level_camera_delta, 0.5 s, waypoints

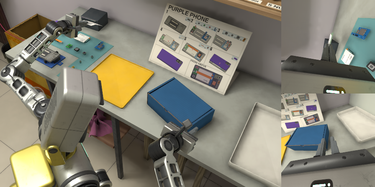R 190 818 587, 59 42 68, 75 0 -66, 16. L -286 822 1265, 54 34 77, -19 94 -29, 0. Base. Camera 973, 1 73 68, 100 -1 0

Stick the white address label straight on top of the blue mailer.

R500500500500500500501 L623488348493513505499 B500500500
